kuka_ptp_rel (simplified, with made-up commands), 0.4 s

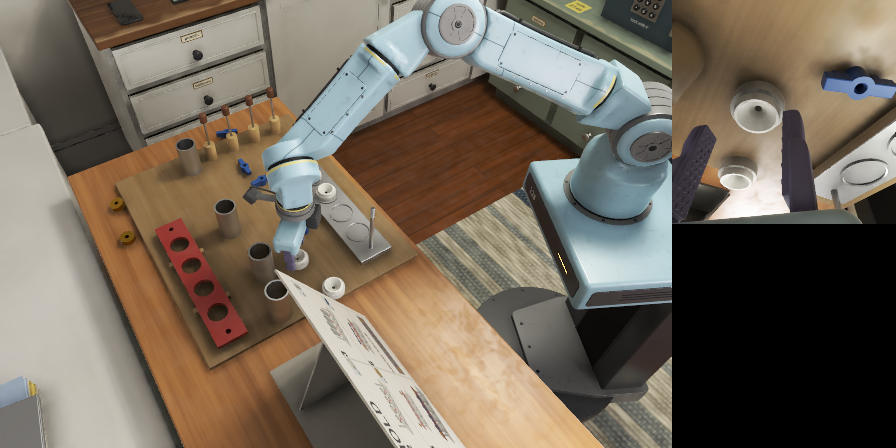R joints 12 59 32 78 -52 62 -151, 677 57 909, 1 0 -100, -29 -96 0, 52. Torso joints 581. Camera 640 693 1703, -4 -64 -76, -100 7 -2

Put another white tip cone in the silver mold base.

PTP_REL {A1 -0.02, A2 0.77, A3 -0.35, A4 0.54, A5 -0.15, A6 -1.47, A7 0.92}
